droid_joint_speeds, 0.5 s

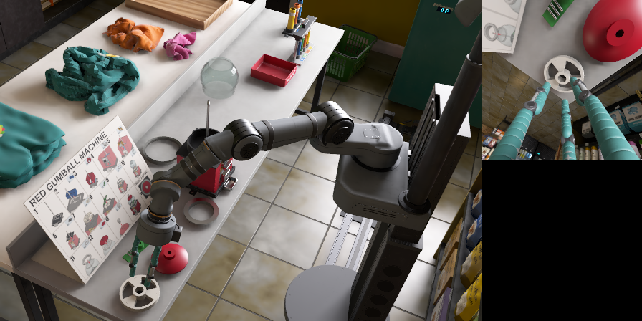R joints -14 -26 78 46 5 46 -143, 631 462 86, 12 34 -93, -33 -88 -36, 50. Torso joints 817. Base. Camera 240 1260 1362, 13 -72 -68, -96 -25 8

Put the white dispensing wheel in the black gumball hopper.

[-0.16, 0.19, 0.23, -0.28, -0.02, 0.06, -0.05, 0.61, 0.000, 0.000, 0.000, 0.000]
